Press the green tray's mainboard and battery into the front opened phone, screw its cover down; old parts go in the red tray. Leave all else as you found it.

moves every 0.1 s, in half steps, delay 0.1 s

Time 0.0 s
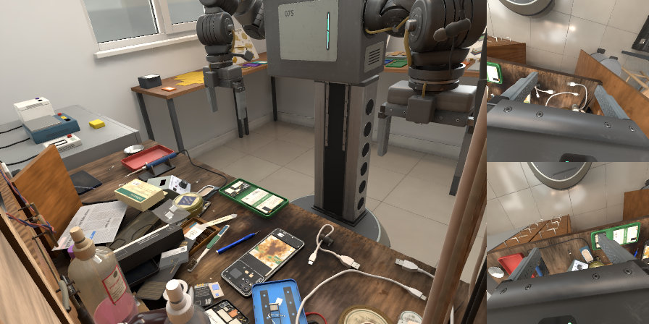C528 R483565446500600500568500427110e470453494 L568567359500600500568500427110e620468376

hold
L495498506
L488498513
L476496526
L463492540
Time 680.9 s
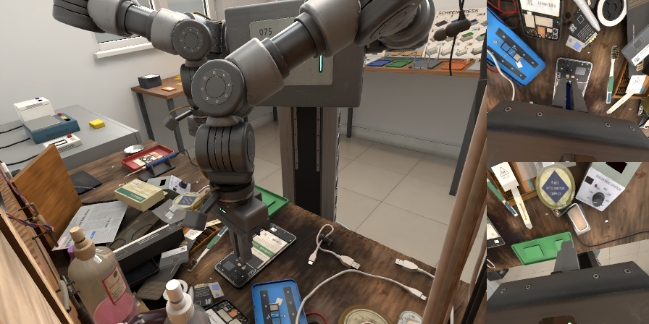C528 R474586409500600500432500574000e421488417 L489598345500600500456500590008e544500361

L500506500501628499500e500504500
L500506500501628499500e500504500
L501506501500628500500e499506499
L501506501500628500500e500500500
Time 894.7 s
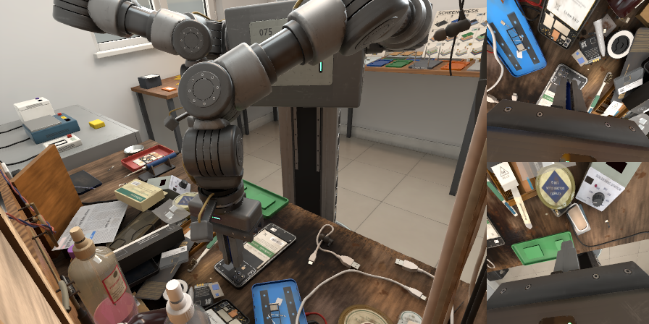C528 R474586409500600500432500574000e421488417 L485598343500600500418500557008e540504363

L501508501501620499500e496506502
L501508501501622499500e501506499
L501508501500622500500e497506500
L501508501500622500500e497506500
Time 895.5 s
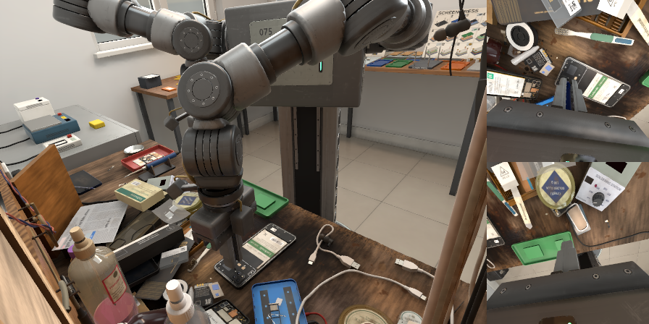C528 R474586409500600500432500574000e421488417 L485598343500600500566500575008e539504364

hold
hold
L501508501501502499500
hold
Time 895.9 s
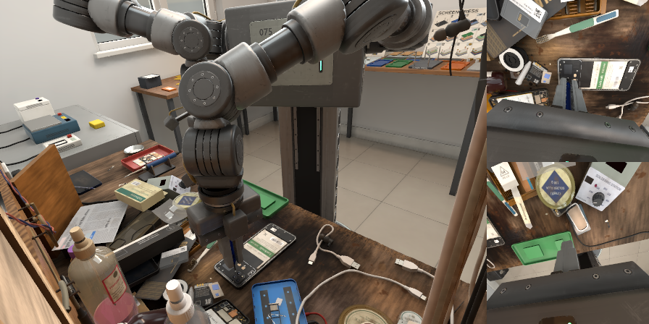C528 R474586409500600500432500574000e421488417 L485598343500600499586501551008e539503364

hold
L501502501
L501498501501494499500
L500498500500454500500
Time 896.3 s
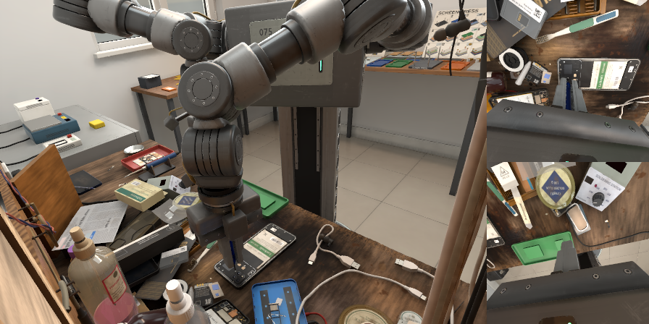C528 R474586409500600500432500574000e421488417 L485598343500600499586500550008e539503364

L500498500500412500500
L503500500500388500500
L501500499500382500500
L500500500500382500500
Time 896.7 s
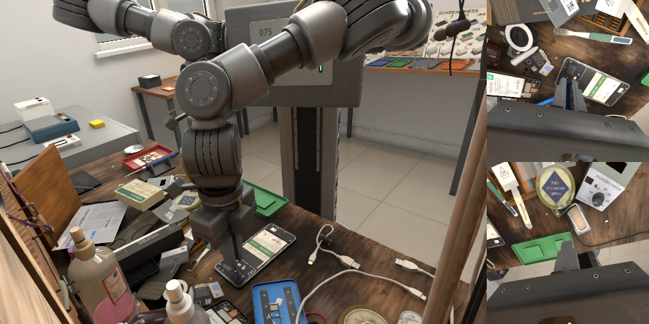C528 R474586409500600500432500574000e421488417 L485598343500600500550500586008e540507363

L500500500500382500500e505514494
L500500503500382500500e501504499
L500500500500382500500e500498500
L500500500500382500500
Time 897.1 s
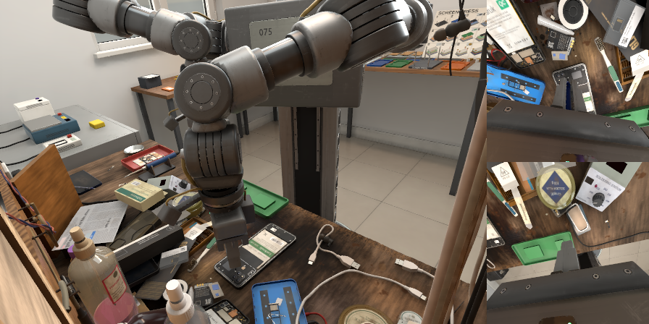C528 R474586409500600500432500574000e421488417 L485598343500600501469500595008e541510362

L500500500500382500500e501504499
L500500500500382500500e499498501
L500498500499382499500e497494503
L500500503500382500500e500500500
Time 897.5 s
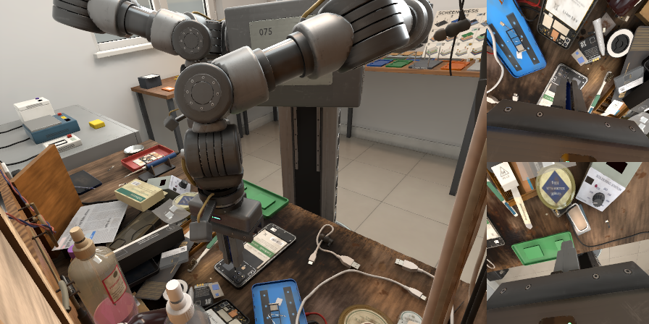C528 R474586409500600500432500574000e421488417 L485598343500600500408500540008e541510361

L499500501500382500500e500500500
L500500500500380500500e500500500
L500500500500380500500e499496501
L500500500500380500500e500498500
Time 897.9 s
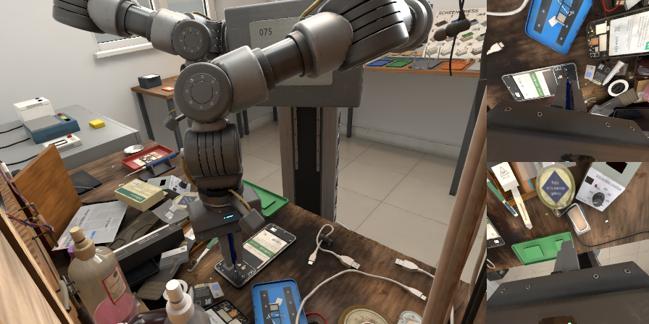C528 R474586409500600500432500574000e421488417 L485598343500600500409500458008e541510362

L500498500500380500500e500500500
L500500500500382500500e500500500
L500500500500382500500e500502500
L500500500500380500500e500500500
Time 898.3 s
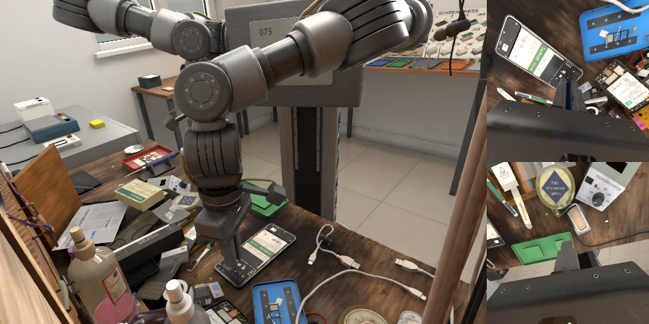C528 R474586409500600500432500574000e421488417 L485598343500600500481500402008e541510362

L500500500500382500500e500500500
L500498500500382500500e500500500
L500500500500388500500
L500504500500426500500
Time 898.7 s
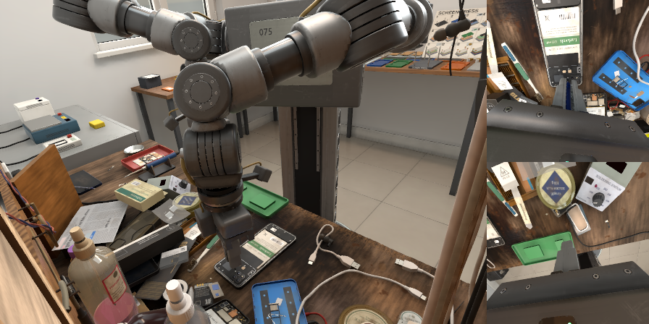C528 R474586409500600500432500574000e421488417 L485598343500600500552500414008e540510362

L503506500
L503504500500496500500
hold
hold
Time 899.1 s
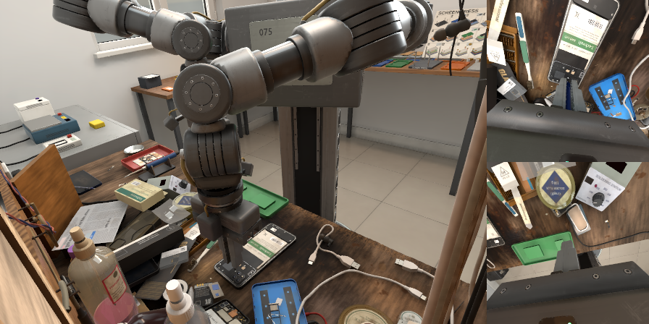C528 R474586409500600500432500574000e421488417 L485598343500600500577500436008e541512361

L501506499500510500500
L501506499500518500500
L503506500500522500500e497494503
L501508499500530500500
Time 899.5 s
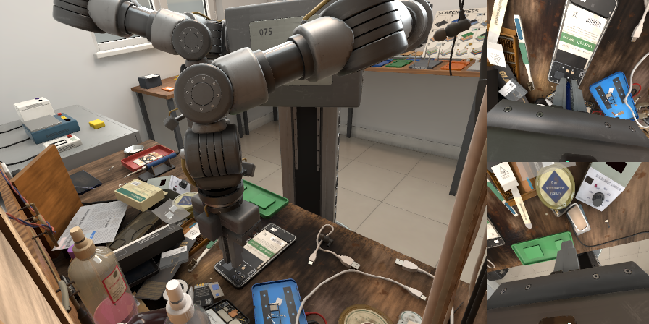C528 R474586409500600500432500574000e421488417 L485598343500600500573500432008e541512361

L500508500499566499500
L501508501499602499500
L501508501500624500500e496470507
L501508499501628499500
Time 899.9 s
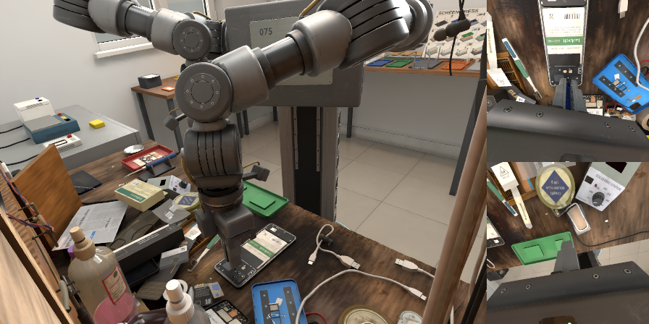C528 R474586409500600500432500574000e421488417 L485598343500600499538500408008e540509362

L503508500500630497500
L501508501499628499500e497496503
L503508500500628500500e501504499
L501508499500626500500e501504499
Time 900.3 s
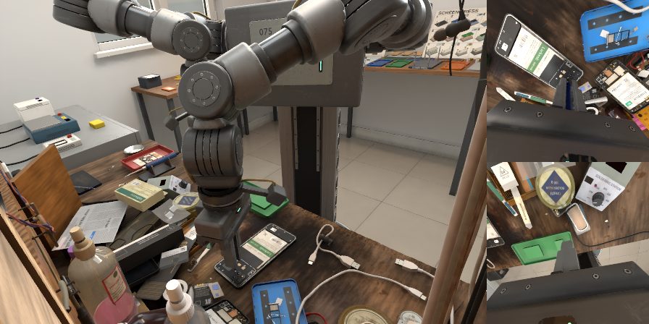C528 R474586409500600500432500574000e421488417 L485598343500600499452499412008e539504363

L503508500500628500500e501502499
L503508500500628500500e497504500
L501508499500628500500e497504500
L500508500500628500500e496504502
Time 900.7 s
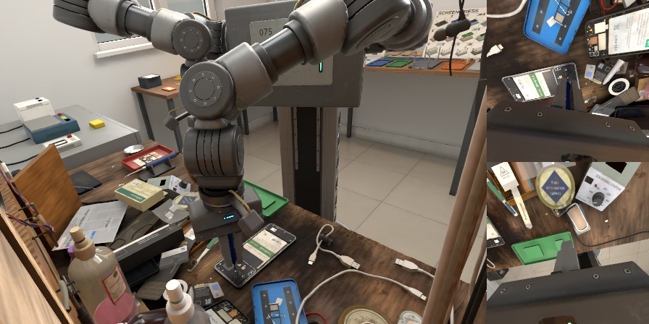C528 R474586409500600500432500574000e421488417 L485598343499600500402499482008e540504363

L500508500500628500500e496506502
L500508500500630500500e501508499
L501508499500628500500e501506499
L501508499500630500500e501504499
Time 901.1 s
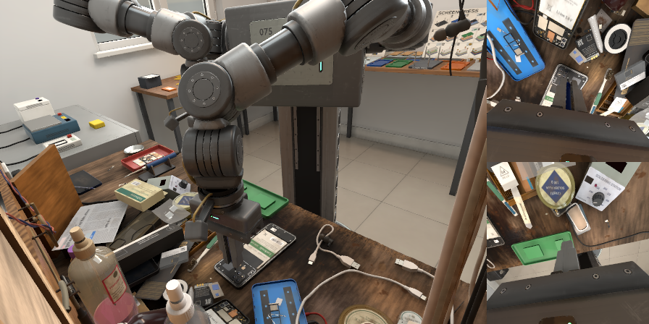C528 R474586409500600500432500574000e421488417 L485598343500600500424500565008e539504364

L501508499500628500500e500502500
L500508500500628500500e500502500
L500508500500628500500e501504499
L500508500500628500500e497506500
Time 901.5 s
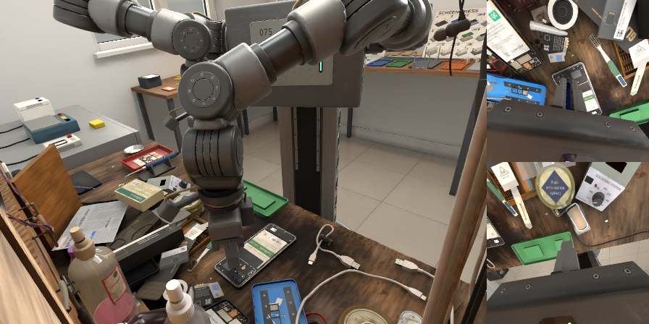C528 R474586409500600500432500574000e421488417 L485598343500600500503500600008e539504364

L500508500500628500500e500502500
L500508500500622500500e496494504
L501508501500578500500
L503508500500532500500
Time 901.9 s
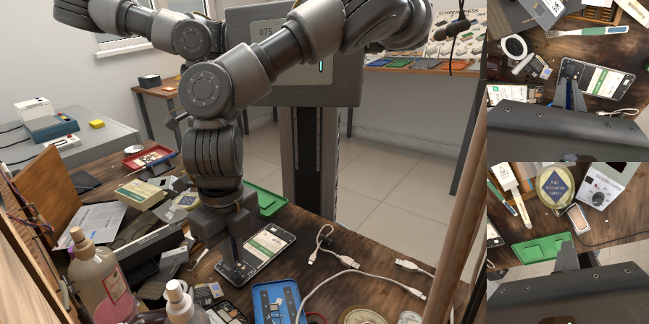C528 R474586409500600500432500574000e421488417 L485598343500600500579500562008e539503364

hold
hold
L500504500
L500500500500494497500
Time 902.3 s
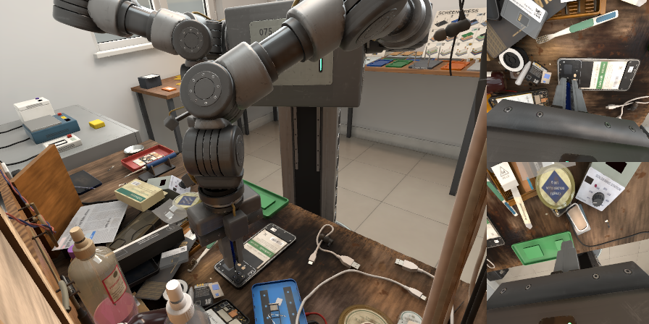C528 R474586409500600500432500574000e421488417 L485598343500600500586500551008e539502364

L500498500501456499500
L500498500500412500500
L503500500500390500500
L503500500500382500500
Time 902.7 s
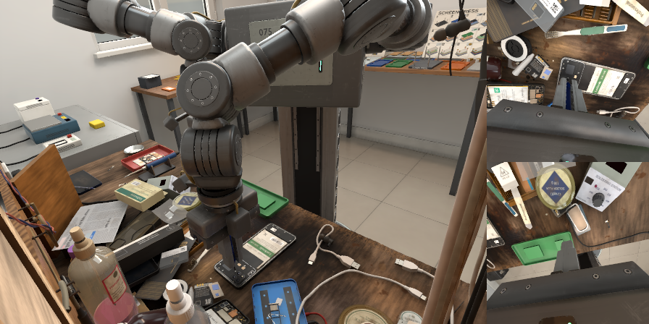C528 R474586409500600500432500574000e421488417 L485598343500600500567500574008e539504364

L500500500500382500500
L499500501499382499500
L500500500499382499500e499516499
L500500500500380500500e500500500
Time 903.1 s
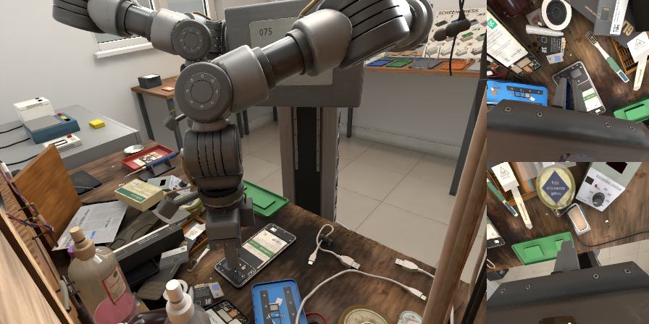C528 R474586409500600500432500574000e421488417 L485598343500600500479500598008e540511362

L501500501500382500500e500498500
L501500501500382500500e500502500
L500500500500382500500e500502500
L500500500500382500500e500500500
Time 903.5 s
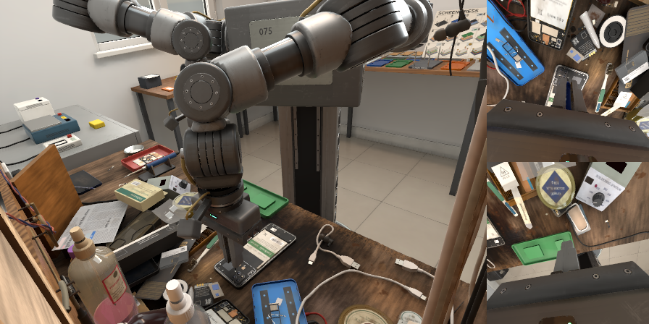C528 R474586409500600500432500574000e421488417 L485598343500600500419500558008e541510362

L499498501500384500500e500498500
L499500501500382500500e500500500
L500500500500380500500e500502500
L500500500500380500500e500500500
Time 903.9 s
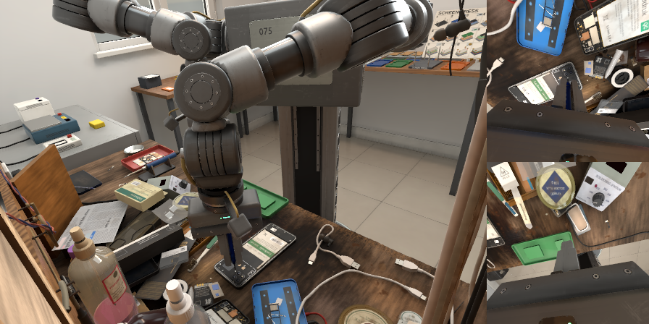C528 R474586409500600500432500574000e421488417 L485598343500600500402500478008e541510362

L500500500500382500500e500500500
L501500501500382500500e499498501
L500500500500382500500e499498501
L500500500500382500500e500500500
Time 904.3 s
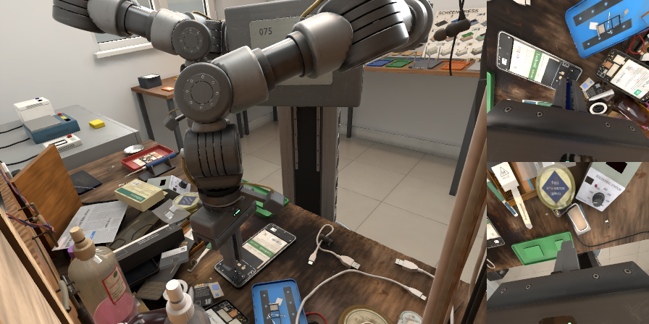C528 R474586409500600500432500574000e421488417 L485598343500600500451500413008e541510362

L500498500500380500500e500500500
L500500500500382500500e499498501
L500500500500380500500e500500500
L500500500500390500500e500500500
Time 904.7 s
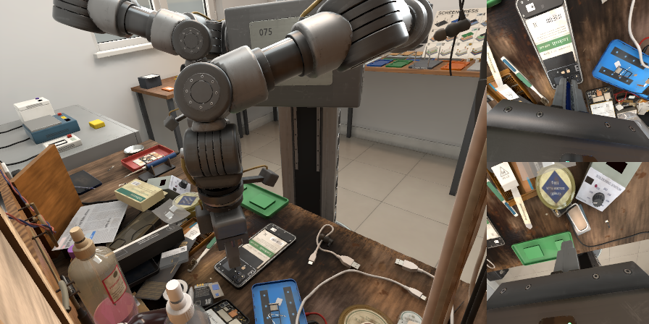C528 R474586409500600500432500574000e421488417 L485598343500600500533500406008e540510362

L501502499500428500500
L500504500
hold
L500504500500500500500
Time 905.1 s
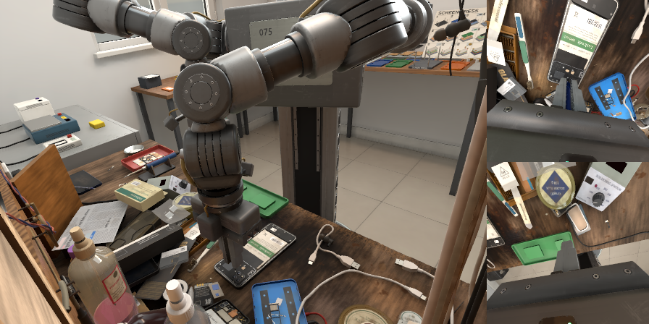C528 R474586409500600500432500574000e421488417 L485598343500600500576500435008e540511362

hold
hold
L500506500500508500500
L500506500500518500500
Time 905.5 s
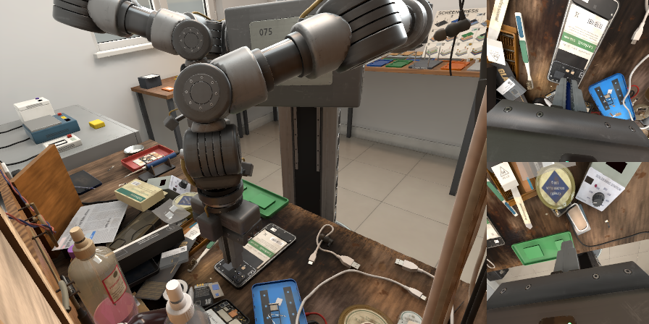C528 R474586409500600500432500574000e421488417 L485598343500600500576500436008e540511362

L500508500500522500500
L500508500500530500500
L500508500500560500500
L500508500500592500500e499478504
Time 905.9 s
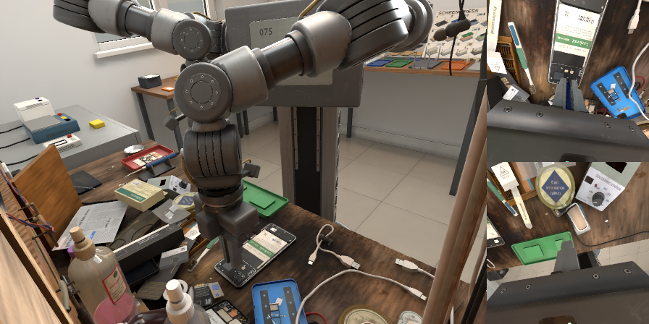C528 R474586409500600500432500574000e421488417 L485598343500600500563500422008e540510362

L500508500500608500500
L500508500500612500500
L500508500500614500500
L501508501500612500500e499496501
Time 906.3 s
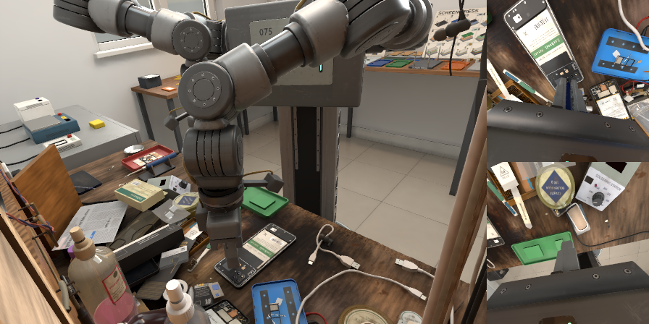C528 R474586409500600500432500574000e421488417 L485598343499600500483500401008e540504363

L501508501500612500500e499508499
L500508500500614500500e499510499
L500508500500614500500e496506502
L501508501500614500500e496504502
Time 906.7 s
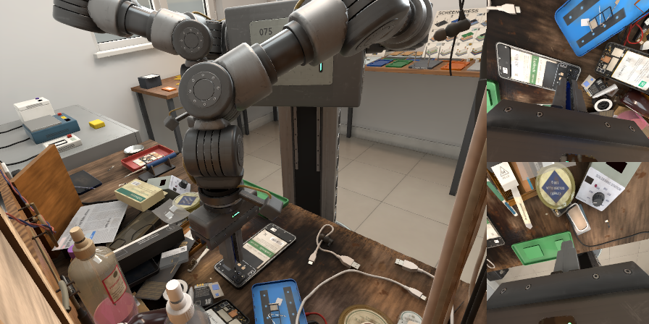C528 R474586409500600500432500574000e421488417 L485598343499600500425500434008e540504363

L501508501500614500500e501502499
L500508500500608500500e501504499
L500508500500570500500e497508500
hold
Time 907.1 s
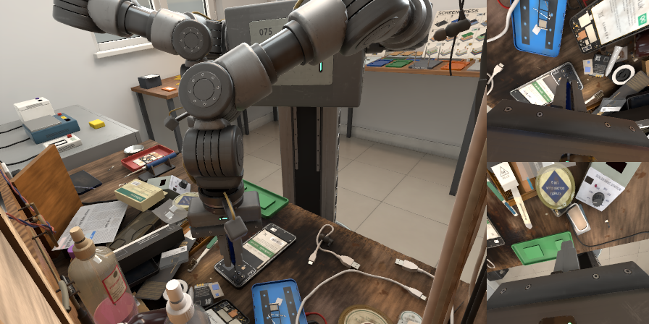C528 R474586409500600500432500574000e421488417 L485598343500600500400500503008e540504363

L501508501500506500500
hold
hold
L500508500501548499500e496508502
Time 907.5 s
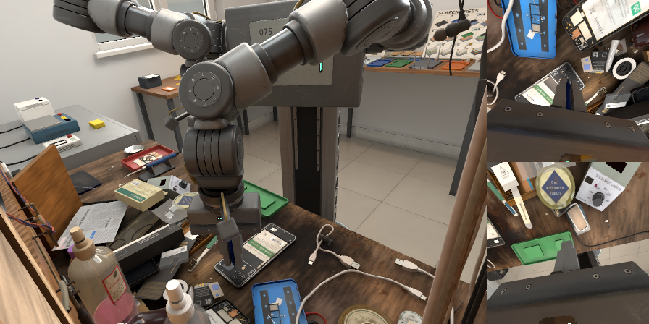C528 R474586409500600500432500574000e421488417 L485598343499600500400499508008e540504363

L500508500501596499500e496508502
L500508500500618500500e500502500
L501508501500620500500e500500500
L501508501500620500500e501502499
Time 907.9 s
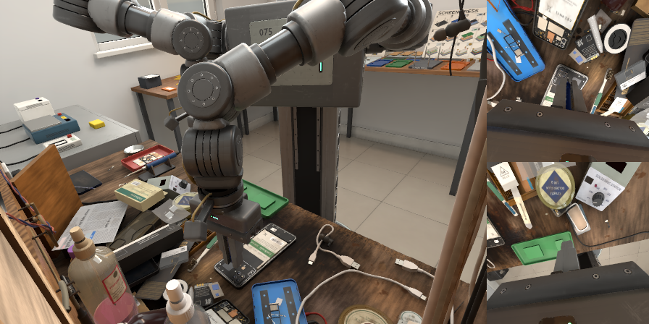C528 R474586409500600500432500574000e421488417 L485598343500600500424500565008e539504364

L500508500500620500500e497506500
L500508500501622499500e496508502
L500508500501620499500e496508502
L501508501500620500500e503504497
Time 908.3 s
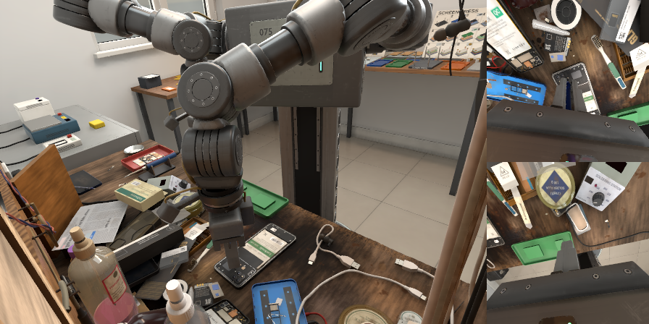C528 R474586409500600500432500574000e421488417 L485598343500600500498500600008e539504364

L501508501500620500500e503504497
L500508500500620500500e501504499
L500508500501614499500e499500501
L500508500501574499500e499500501
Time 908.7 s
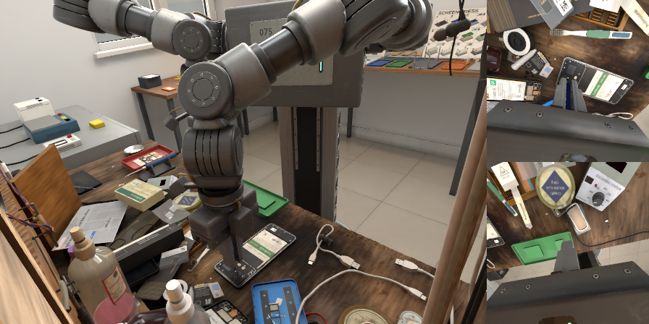C528 R474586409500600500432500574000e421488417 L485598343500600499573500568008e539504364

L500508500501532499500
hold
hold
hold
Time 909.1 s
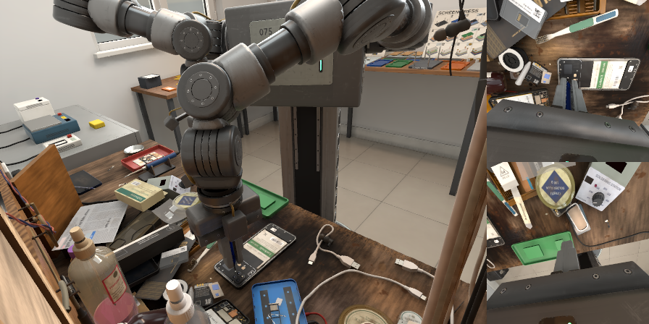C528 R474586409500600500432500574000e421488417 L485598343500600500587500550008e539504364

L501502501
L501500501500494500500
L501498501500454500500
L500498500500410500500
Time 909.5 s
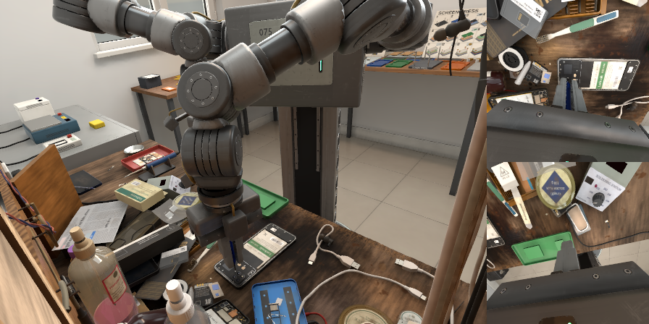C528 R474586409500600500432500574000e421488417 L485598343501600500584500554008e539503364

L501500499500386500500
L501500499500382500500
L501500501500382500500
L499498501500382500500e504514496
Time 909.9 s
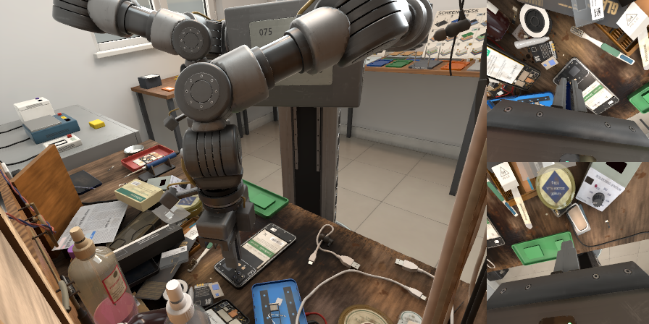C528 R474586409500600500432500574000e421488417 L485598343500600500510500599008e540510362

L499500501500382500500e501504499
L500500500500382500500e500498500
L500500500500382500500
L500500500500382500500e500502500
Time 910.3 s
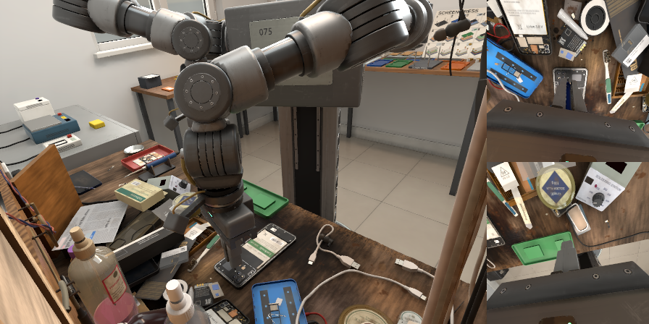C528 R474586409500600500432500574000e421488417 L485598343500600501441500581008e541510362

L500500500500382500500e499496501
L500498500499382499500e499494501
L500498500500380500500e500500500
L501500501500382500500e500502500
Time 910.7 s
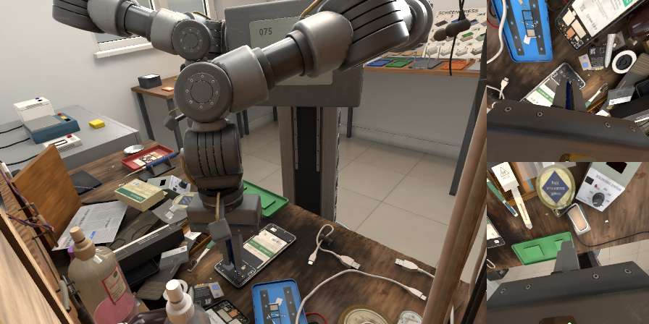C528 R474586409500600500432500574000e421488417 L485598343500600500400500499008e541510362

L500500500500380500500e500500500
L500500500500382500500e500498500
L500500500500382500500e500498500
L500500500500382500500e500502500
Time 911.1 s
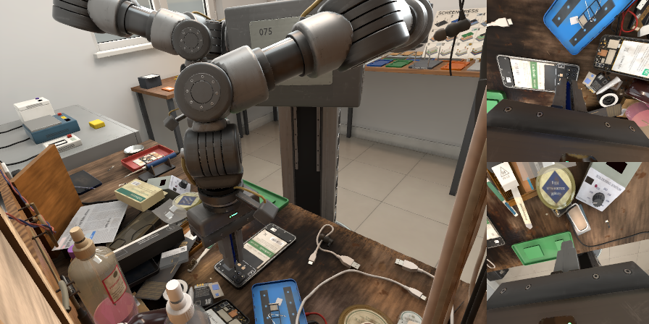C528 R474586409500600500432500574000e421488417 L485598343500600500434500424008e541510361

L500500500500382500500e500500500
L500500500500382500500e500500500
L500498500500382500500e500498500
L499500501500382500500e500502500
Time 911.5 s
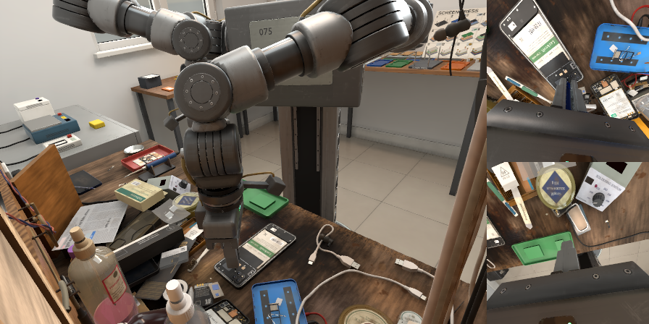C528 R474586409500600500432500574000e421488417 L485598342500600500503500400008e541510362

L500500500500384500500e500500500
L500502500500390500500
L500502500500428500500
L501506501500472500500
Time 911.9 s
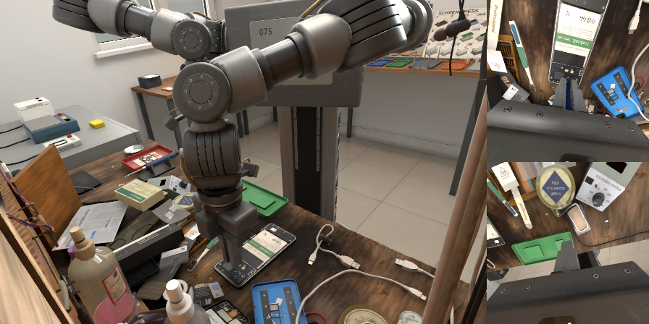C528 R474586409500600500432500574000e421488417 L485598343500600500573500431008e540511362

hold
L501504501500500500500
hold
hold
L500506500500510500500
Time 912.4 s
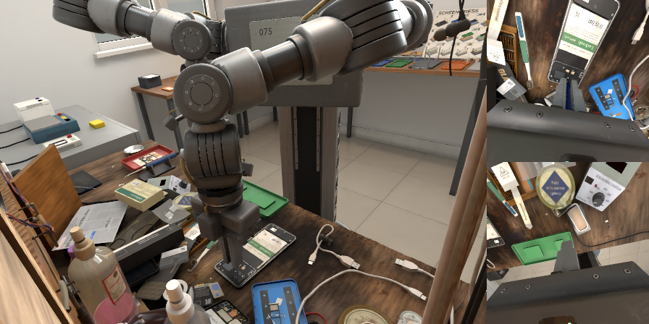C528 R474586409500600500432500574000e421488417 L485598343500600499577500436008e541512361

L500506500500518500500
L500506500500522500500
L500508500501532499500
L500508500501566499500e496486504
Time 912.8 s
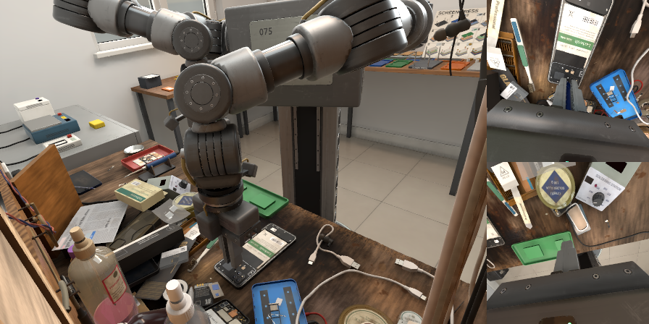C528 R474586409500600500432500574000e421488417 L485598343500600499569500428008e541512361

L501508501500602500500e499474504
L501508501500622500500e497474506
L500508500500628500500e495472509
L500508500501628499500e496482507
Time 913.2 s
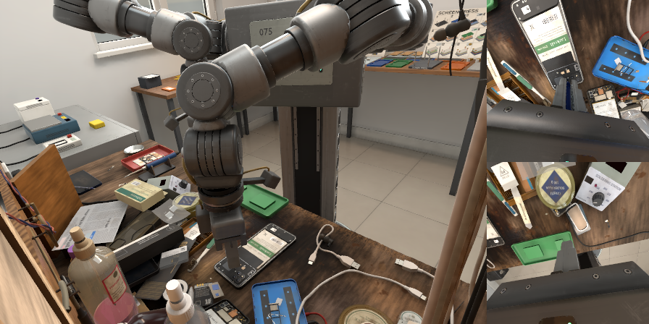C528 R474586409500600500432500574000e421488417 L485598343500600500506500400008e540507362

L501508501500628500500e497494503
L501508501500628500500e500500500
L500508500500630500500e500500500
L500508500500630500500e497506500
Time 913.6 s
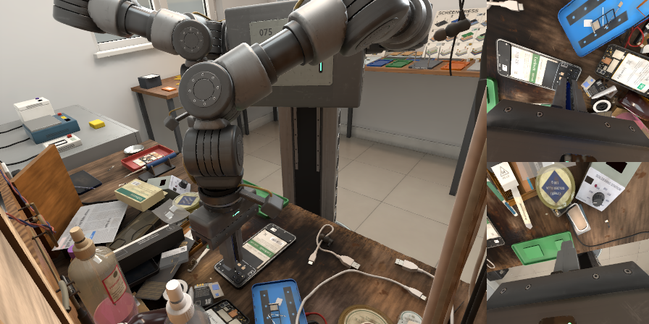C528 R474586409500600500432500574000e421488417 L485598343500600500419500442008e540504363

L500508500500628500500e501504499
L500508500500628500500e501504499
L500508500500628500500e501504499
L500508500500628500500e497506500
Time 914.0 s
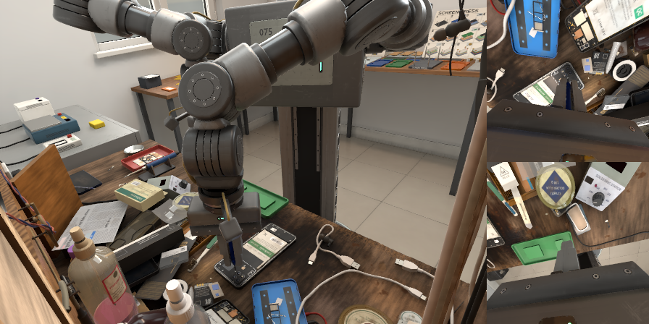C528 R474586409500600500432500574000e421488417 L485598343500600500401500515008e539504364

L500508500500628500500e501504499
L500508500500628500500e501504499
L501508501500630500500e497506500
L500508500500630500500e501504499
